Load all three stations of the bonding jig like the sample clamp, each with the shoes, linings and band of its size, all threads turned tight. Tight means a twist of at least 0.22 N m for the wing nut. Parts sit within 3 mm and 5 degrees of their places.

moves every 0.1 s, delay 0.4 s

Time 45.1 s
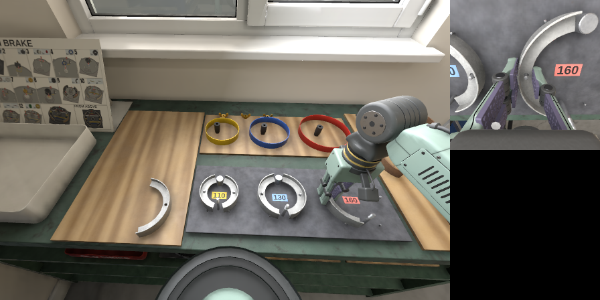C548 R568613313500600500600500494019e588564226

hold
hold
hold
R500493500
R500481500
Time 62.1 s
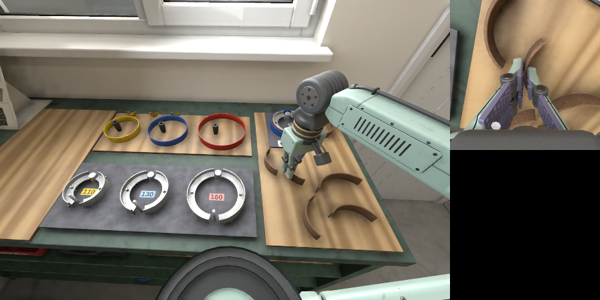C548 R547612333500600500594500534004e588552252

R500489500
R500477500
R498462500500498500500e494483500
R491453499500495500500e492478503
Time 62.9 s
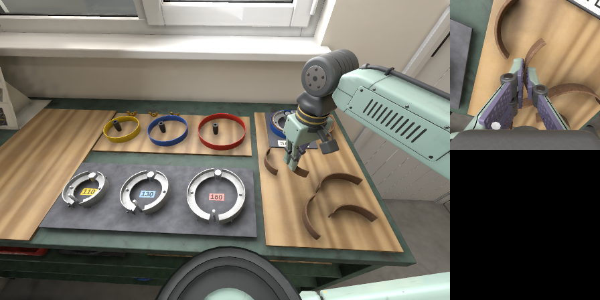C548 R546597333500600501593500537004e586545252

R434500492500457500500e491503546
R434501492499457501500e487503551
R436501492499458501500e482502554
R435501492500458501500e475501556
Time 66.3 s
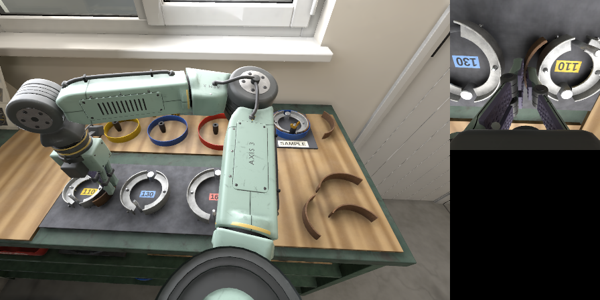C548 R425610319500600501400500501004e513556335

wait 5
R500500500500500500510
R500500500500500500504
R500498500500500500534
R500491500
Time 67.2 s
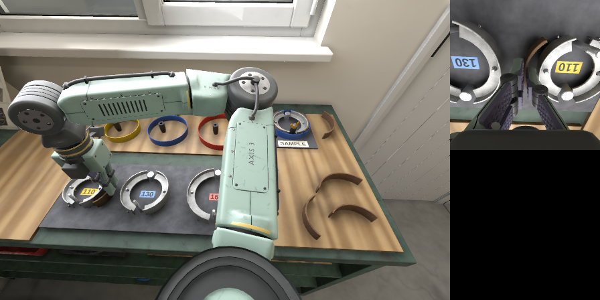C548 R425610319500600500400500501004e513556335

R498486499
R491489498
R485494498500500500520
R489498499
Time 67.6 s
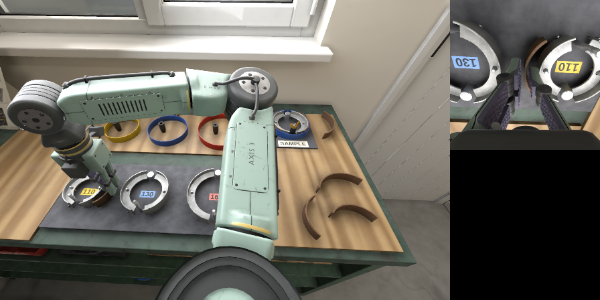C548 R425609319500600500400500501016e513556335

hold
hold
R500502501
R499509501
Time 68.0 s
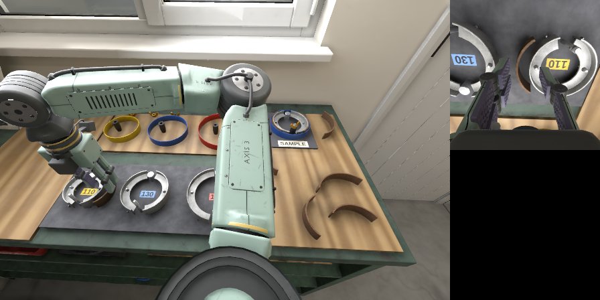C548 R421606318501600500400501501043e509554335

R498514500
R494510500e496502501
R490504500
R488500500
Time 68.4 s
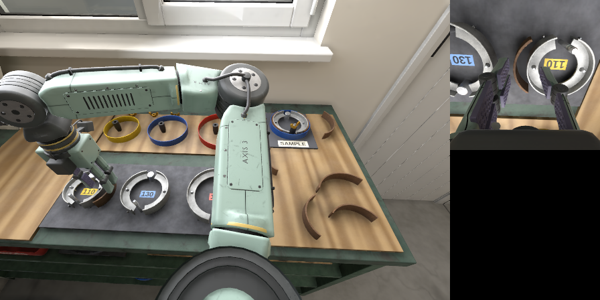C548 R421607319500600500400500501043e508555336

R490500500
R494500500
R498499500
R502494500
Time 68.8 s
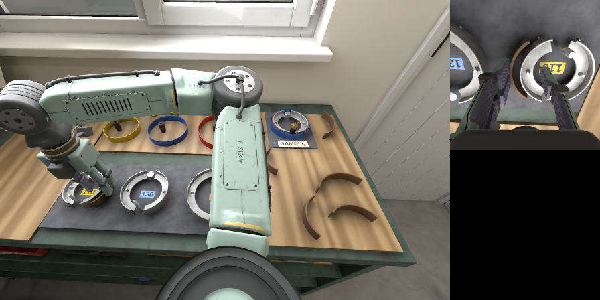C548 R417610319501600500400501501043e505556336

R504489500
R503487500
R501488500
R500493500
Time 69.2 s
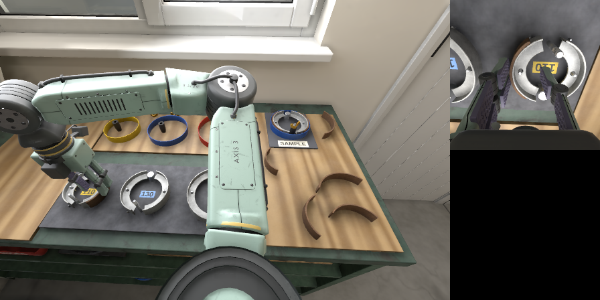C548 R416609319501600500400501501043e504555336

hold
R500500500
hold
R501497500e502496499
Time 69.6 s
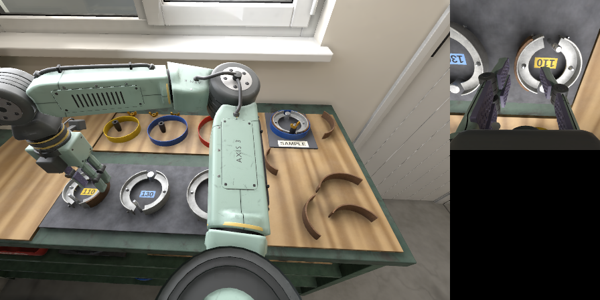C548 R416604319500600500400500501043e504554336

R505486501e505490497
R513477503500500500479e514491497
R531479507499499500500e532495496
R548488511e549501494
R559495513500498500500e559506490
R562499514e562510486
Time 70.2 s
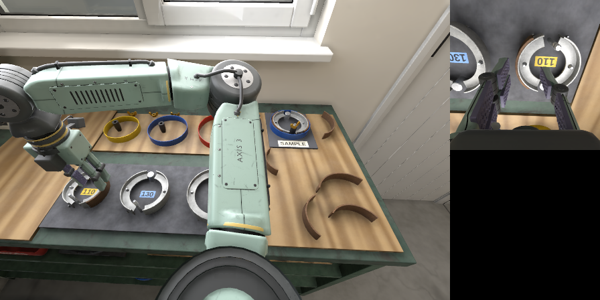C548 R418600319500600500400500501043e507551335

R563500514500498499500e564498476
R563500514e563496470
R563500513500499499500e558504468
R563501513499498499500e557500461
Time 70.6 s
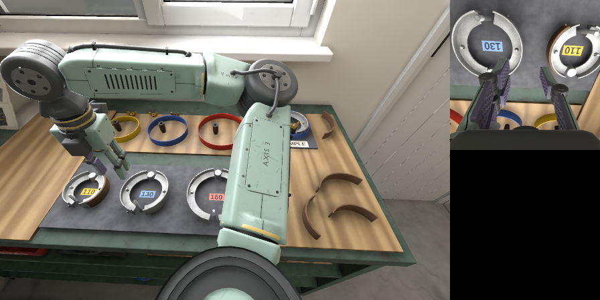C548 R439595323499600501400499499043e530553330

R562500514e552502459
R562499513500499499500e546498455
R562501513500498499500e541499453
R563500514e536493449
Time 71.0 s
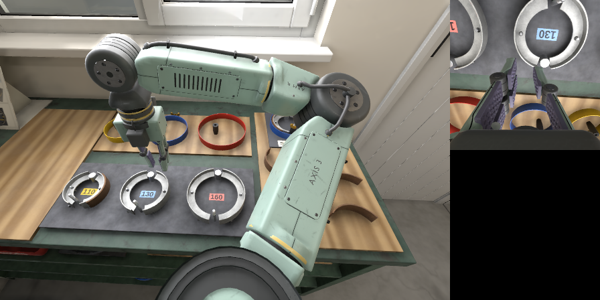C548 R465596329499600501400499497022e556553316

R562500514500499500500e529496452
R562500514500499500500e525504457
R562500514500498499500e519499459
R559502513500498499500e514497463
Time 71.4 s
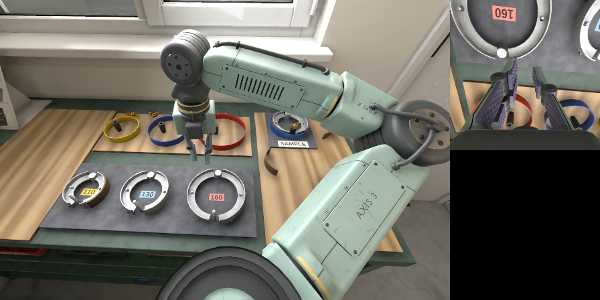C548 R489596334500600500400500494022e571553301

R552508511e512505472
R540517509500499500500e510514482
R522524506
R507524502
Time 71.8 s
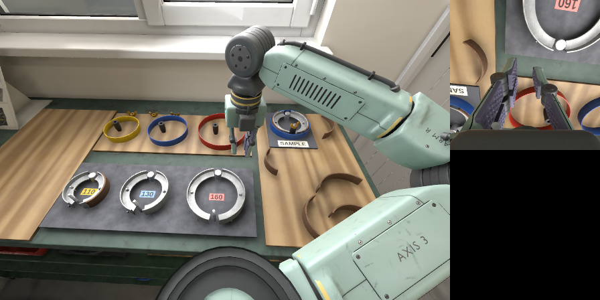C548 R515596340499600500400499492022e582553282

R501515501
R500505500
hold
hold
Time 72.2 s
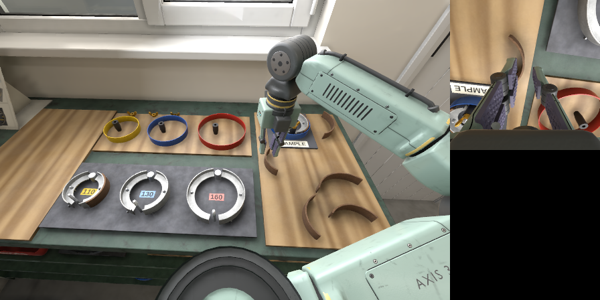C548 R532603343499600500400499491022e587559273

R500506500
R500513500
R500515500e501504499
R500513500500500500478
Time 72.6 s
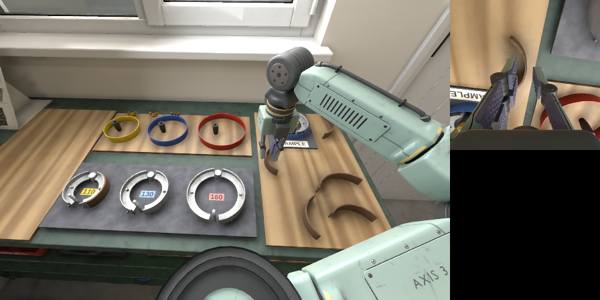C548 R533606343500600500400500491022e587560273

R500508500
R500503500
hold
hold
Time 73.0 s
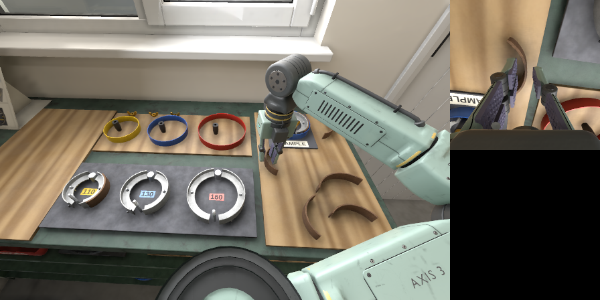C548 R533610343500600500400500491022e587561272

hold
R500498500
R500490500
R500479500
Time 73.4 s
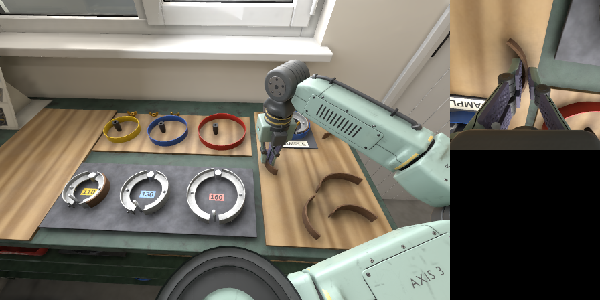C548 R533612343500600500400500491008e587562272

R498463500e496481501
R493452499e493473503
R478458496500501499500e490474511
R461472494e487478519
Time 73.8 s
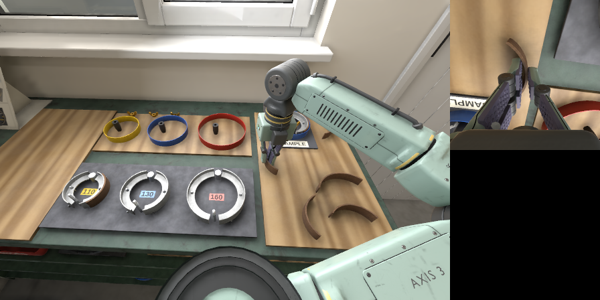C548 R533609343500600500400500491008e587560272

R447487492500501500500e484480525
R439496490500502501500e481483530
R437500489500502501500e477482533
R435501489500502501500e472481536
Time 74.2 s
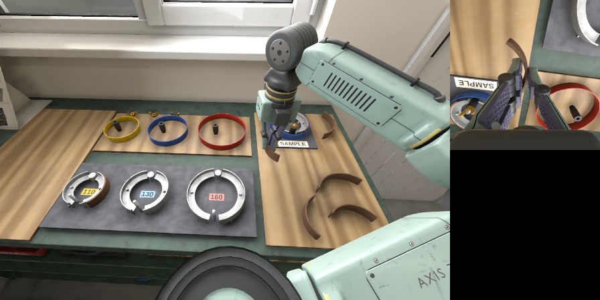C548 R526592342500600500400500492008e583550277

R436501489500502501500e470494543
R435501489500502501500e466500547
R437501490e461505549
R435500489500502501500e455502547
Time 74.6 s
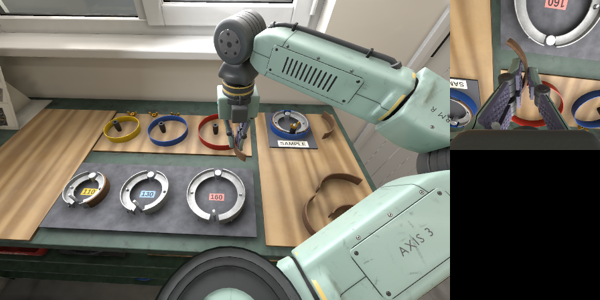C548 R501590338501600500400501494008e573542290

R435500489e450500543
R437500490500502500500e446503540
R435500490500502501500e442500534
R436501490500502501500e441504530
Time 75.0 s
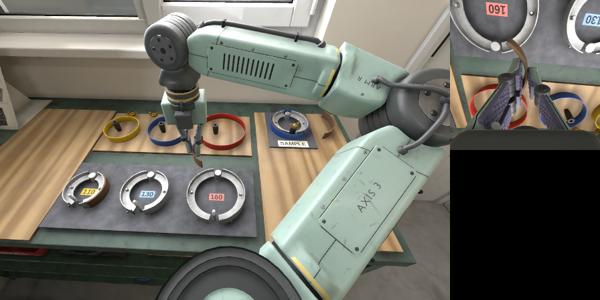C548 R474590334500600500400500496008e557542311

R437500490500502501500e439506526
R436500489500502501500e437502519
R438500490e439494509
R437500490501502501500e438495504
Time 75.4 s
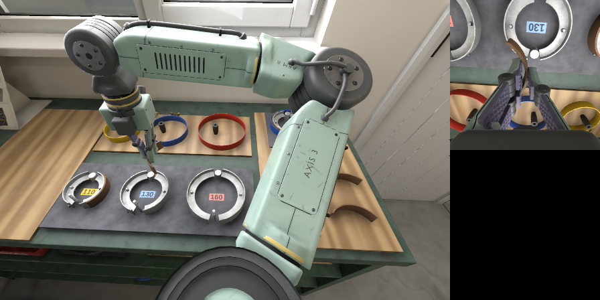C548 R447590329501600500400501499008e532542325

R436500490e437497500
R439501491501502501500e440499496
R443505491e445502494
R453512493500501501500e456506494
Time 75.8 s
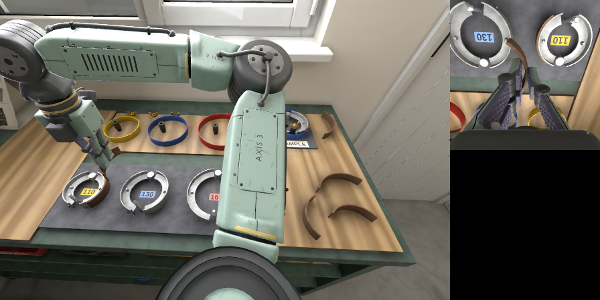C548 R419590325501600499400501502008e504542331

R472523497500501501500
R489531500
R499533501
R502529501e504510505
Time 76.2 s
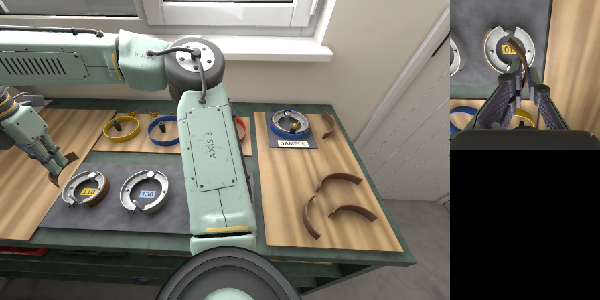C548 R394592320501600500400501504008e481542329

R502517501e504505503
hold
R500500500
hold
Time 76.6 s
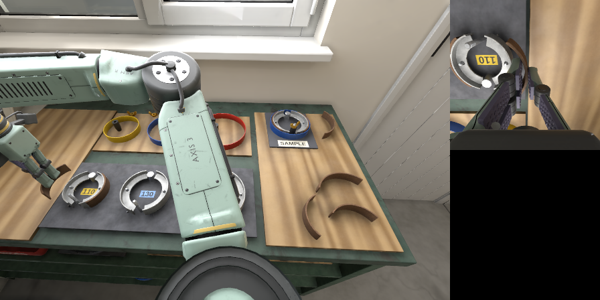C548 R389604320500600500400500505008e479548331

hold
R500502501
R500505502
R500506501
R500506500
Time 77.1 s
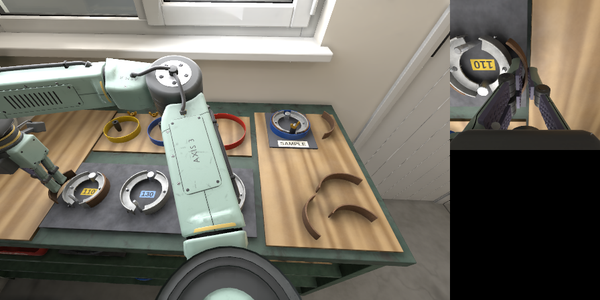C548 R389607320500600500400500505008e479549331

R500506500
R500505500
R500503500
hold
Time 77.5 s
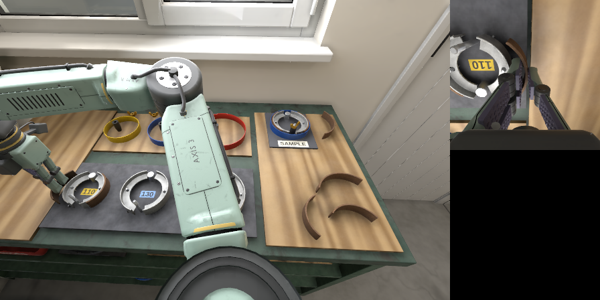C548 R389609320500600500400500505008e479550332

hold
R500501500500500500510
R500501500500500500506
hold
hold
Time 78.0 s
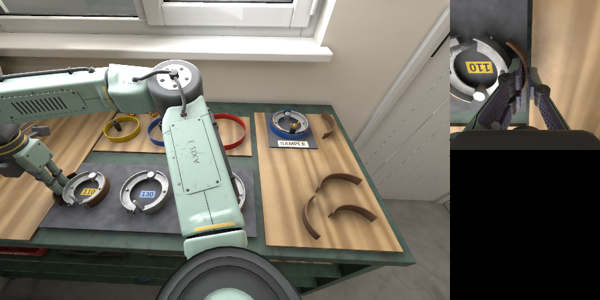C548 R389611320500600500400500505008e479551332

R500495500500500500529
R500488500
R504486500
R512490499e512491500
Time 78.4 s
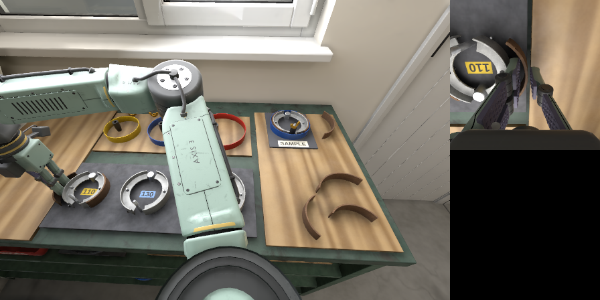C548 R389611320500600500400500505014e479551332

R516495500500500499520
hold
R503500500
hold
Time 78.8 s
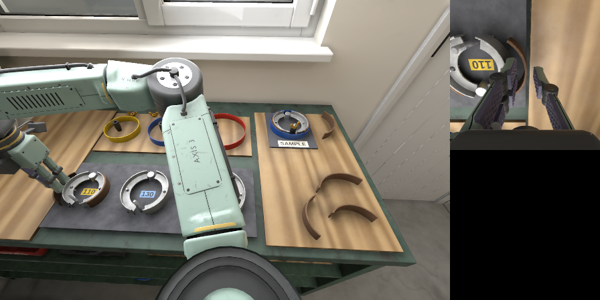C548 R390607320499600500400499505029e481549332

R500504499
R502511500
R505513500
R509507500
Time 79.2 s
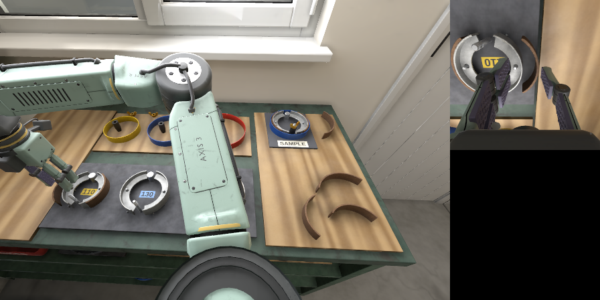C548 R394606320500600500400500505047e483548332

R513502499
R514500499e514496501
R511500500
hold
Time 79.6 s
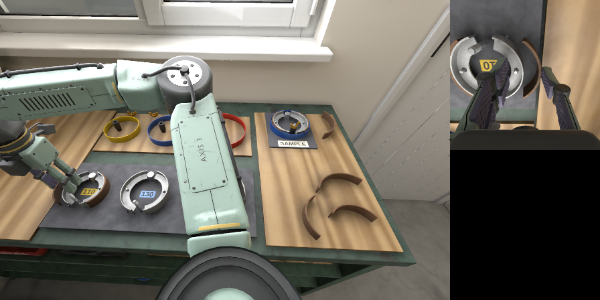C548 R395610320500600500400500505047e485550333

R499497499
R497493500
R497488500
R498487500
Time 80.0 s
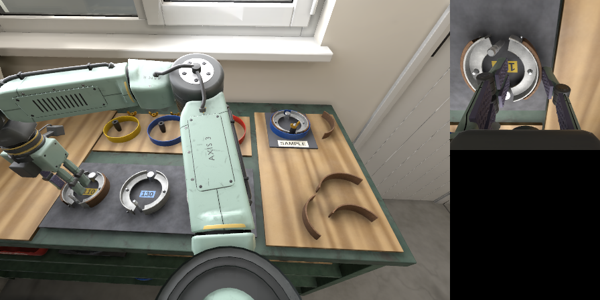C548 R400610320500600500400500505048e489549333

R499489500
hold
hold
hold
